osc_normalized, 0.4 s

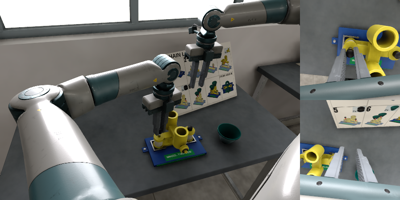R 541 -317 208, 0 0 -100, -33 -94 0, 30. L 499 -96 104, 0 1 -100, -8 -100 -1, 19. Camera 116 246 638, 63 -48 -61, -59 -81 3

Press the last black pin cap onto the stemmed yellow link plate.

[0.000, 0.001, 0.000, 0.000, 0.000, 0.000, 0.53, 0.006, -0.007, -0.071, 0.000, 0.000, 0.000, 0.98]
